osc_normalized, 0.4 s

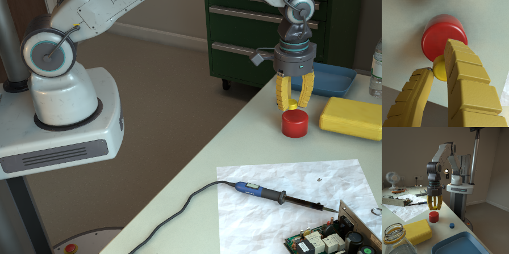R 576 -19 81, -1 0 -100, 0 -100 0, 30. Camera 202 -929 701, 11 82 -57, 98 -19 -9

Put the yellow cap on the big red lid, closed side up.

[0.060, -0.009, -0.015, 0.000, 0.000, 0.000, 0.50]
